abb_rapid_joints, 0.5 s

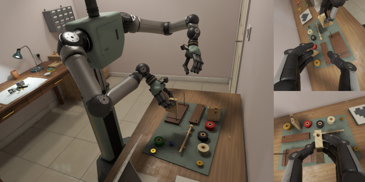R joints 52 30 -97 124 47 -98 143, 501 -57 184, 67 -6 -74, -9 -100 -1, 11, tips 0 -15 144, 23 13 146, 0 13 146, -23 13 147. L joints 57 52 -47 103 -74 8 105, 554 144 285, 14 -66 -73, -84 32 -44, 38, tips 0 31 145, 23 -24 147, 0 -24 147, -23 -24 147. Torso joints 832. Base. Camera 814 -811 762, -49 71 -51, 86 49 -15
T_ROB_R: MoveAbsJ [52.1,30.3,-97.4,123.6,47.4,-98.2,142.9], vmax, fine, tool0;
T_ROB_R: g_MoveTo 10.9;
T_ROB_R: Set_thumb [0.0,-15.2,144.3];
T_ROB_R: Set_index [23.0,13.4,146.2];
T_ROB_R: Set_middle [0.0,13.4,146.5];
T_ROB_R: Set_ring [-23.0,13.5,146.6];
T_ROB_L: MoveAbsJ [56.7,51.9,-47.2,102.8,-74.0,8.4,104.5], vmax, fine, tool0;
T_ROB_L: g_MoveTo 37.7;
T_ROB_L: Set_thumb [0.0,31.3,144.7];
T_ROB_L: Set_index [23.0,-24.0,146.8];
T_ROB_L: Set_middle [0.0,-24.0,146.8];
T_ROB_L: Set_ring [-23.0,-24.0,146.8];
Set_torso [832.0];
Set_base [0.0,0.0,0.0];

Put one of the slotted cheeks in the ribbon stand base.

T_ROB_R: MoveAbsJ [54.2,23.8,-99.1,123.4,44.9,-101.0,144.7], vmax, fine, tool0;
T_ROB_R: g_MoveTo 0.0;
T_ROB_R: Set_thumb [0.0,-1.2,138.2];
T_ROB_R: Set_index [23.0,6.2,143.5];
T_ROB_R: Set_middle [0.0,5.3,143.5];
T_ROB_R: Set_ring [-23.0,5.3,143.6];
T_ROB_L: MoveAbsJ [76.5,41.7,-74.0,91.9,-73.2,3.6,92.5], vmax, fine, tool0;
T_ROB_L: g_MoveTo 30.6;
T_ROB_L: Set_thumb [0.0,25.5,144.7];
T_ROB_L: Set_index [23.0,-24.4,146.7];
T_ROB_L: Set_middle [0.0,-24.4,146.7];
T_ROB_L: Set_ring [-23.0,-24.4,146.7];
